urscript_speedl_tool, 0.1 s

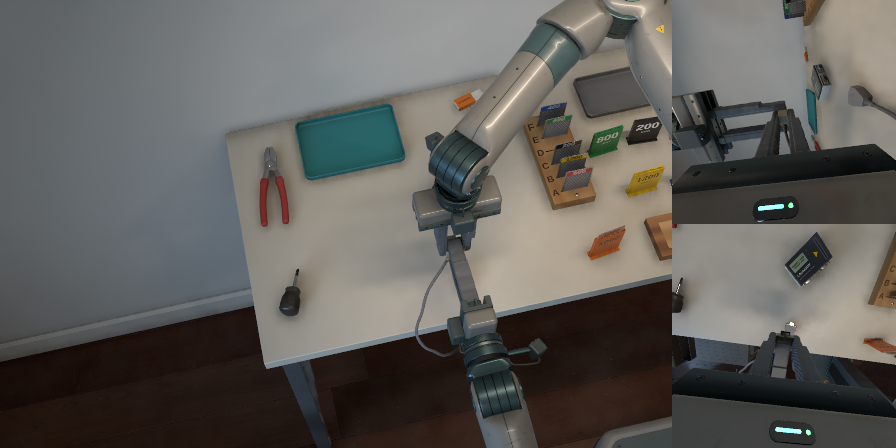R 86 1335 654, 0 100 0, 98 0 20, 30. L 88 1340 645, -19 2 98, 1 100 -2, 14. Camera 1473, -7 88 46, 100 8 0

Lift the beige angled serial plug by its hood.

speedl(in_tool([0.003, 0.000, -0.001, 0.00, 0.07, 0.00]), a=5) # right
rq_move(155) # right
speedl(in_tool([0.000, 0.000, 0.000, 0.00, 0.00, 0.00]), a=5) # left
rq_move(255) # left
